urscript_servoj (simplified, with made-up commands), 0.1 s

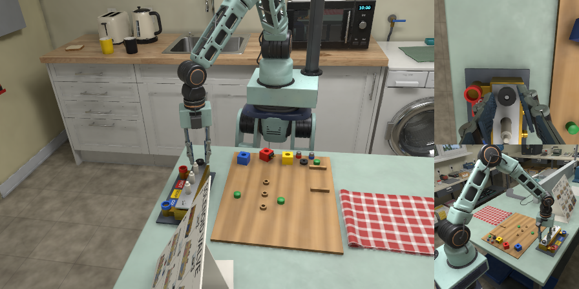R joints 0 37 -30 106 27 43 115, 474 -189 87, 1 0 -100, -34 94 0, 36. Torso joints 418. Base. Camera 1386 148 709, -82 -25 -51, -26 96 -5
servoj([0.0007, 0.6528, -0.5212, 1.8562, 0.4704, 0.7450, 2.0096])
rq_move(189)
set_torso([0.418])
set_base([0.000, 0.000, 0.0000])

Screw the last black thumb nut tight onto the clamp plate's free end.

servoj([-0.0223, 0.6145, -0.5407, 1.8636, 0.4469, 0.7734, 2.0228])
set_base([0.000, 0.000, -0.0001])
